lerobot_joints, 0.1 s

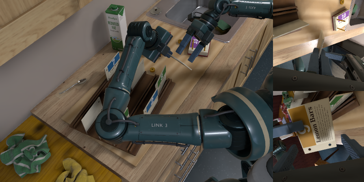R joints 83 16 -74 89 -67 61 -127, 420 131 210, -21 75 -63, 15 -61 -78, 101. L joints 80 63 -62 109 109 -77 -118, 452 188 219, 16 -57 -81, 21 -78 59, 2. Torso joints 438. Base. Camera -187 559 878, 61 -22 -76, -43 -90 -8
{"right_j1.pos": 83.2, "right_j2.pos": 16.2, "right_j3.pos": -74.4, "right_j4.pos": 89.5, "right_j5.pos": -67.2, "right_j6.pos": 61.0, "right_j7.pos": -127.4, "right_grip.pos": 92, "left_j1.pos": 80.3, "left_j2.pos": 62.5, "left_j3.pos": -62.3, "left_j4.pos": 109.1, "left_j5.pos": 109.1, "left_j6.pos": -77.2, "left_j7.pos": -118.0, "left_grip.pos": 2, "t1.pos": 438.1, "forward.pos": 0.0, "left.pos": 0.0, "turn_left.pos": 0.0}

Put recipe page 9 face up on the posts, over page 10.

{"right_j1.pos": 82.9, "right_j2.pos": 16.4, "right_j3.pos": -74.3, "right_j4.pos": 89.9, "right_j5.pos": -67.4, "right_j6.pos": 60.6, "right_j7.pos": -127.6, "right_grip.pos": 92, "left_j1.pos": 79.6, "left_j2.pos": 62.6, "left_j3.pos": -61.8, "left_j4.pos": 109.5, "left_j5.pos": 109.4, "left_j6.pos": -75.7, "left_j7.pos": -118.6, "left_grip.pos": 0, "t1.pos": 438.3, "forward.pos": 0.0, "left.pos": -0.2, "turn_left.pos": 0.0}
